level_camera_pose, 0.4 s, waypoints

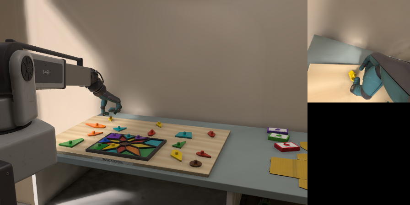R -205 456 1567, 0 100 0, 86 0 51, 8, tips 18 28 104, 18 67 105, 6 36 86, -8 31 78, -18 32 70. Base. Camera 489, 0 24 97, 100 0 0
R449614642500600500586500551008t500500500i500500500m500500500r500500500l500500500 B500500500

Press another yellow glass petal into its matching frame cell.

R449615642500600500586500551003t500505500i501496500r499500500
